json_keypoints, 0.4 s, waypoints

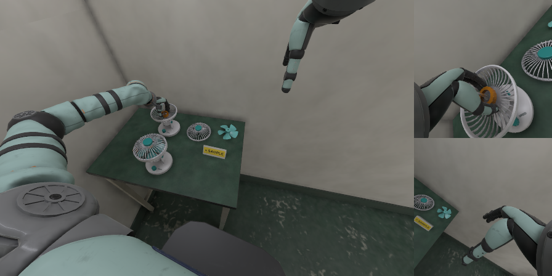R 404 -3 467, 0 0 -100, 100 0 0, 81, tips 13 -10 103, 18 89 104, 3 90 105. L 553 461 118, -1 0 -100, -100 -7 1, 45, tips 15 -10 105, 18 -67 105, 4 -67 105. Base. Camera 116 32 595, 58 26 -77, 37 -93 -4
{"right": {"points": [404.6, -3.2, 587.4, 353.9, -3.0, 467.6, 454.5, -2.9, 467.2], "thumb": [12.6, -10.3, 103.3], "index": [17.8, 89.0, 104.3], "middle": [3.4, 89.6, 105.3]}, "left": {"points": [554.4, 460.8, 237.5, 521.2, 458.7, 117.8, 585.8, 463.1, 117.3], "thumb": [15.0, -9.8, 104.6], "index": [17.7, -67.2, 105.4], "middle": [3.7, -67.0, 105.1]}, "base": [0.0, 0.0, 0.000]}

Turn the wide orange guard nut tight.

{"right": {"points": [405.4, -2.9, 587.1, 354.6, -2.8, 467.3, 455.2, -2.7, 466.9]}, "left": {"points": [555.6, 462.3, 237.1, 534.2, 437.9, 117.2, 577.0, 485.7, 117.0], "thumb": [13.5, -10.5, 104.6], "index": [17.7, -67.5, 105.4], "middle": [3.7, -67.6, 105.1]}, "base": [-0.1, 0.2, 0.001]}
